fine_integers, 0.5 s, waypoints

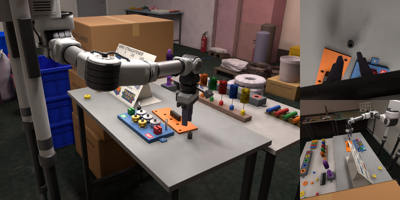R 616 -309 72, 0 1 -100, -88 -47 0, 34. Base. Camera -27 -1035 550, 50 78 -38, 84 -55 0
61648,-30908,7201,-26928,16083,97,3367,0,0,0

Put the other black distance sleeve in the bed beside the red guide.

62081,-32876,5337,-26087,17465,53,3367,3,1,0
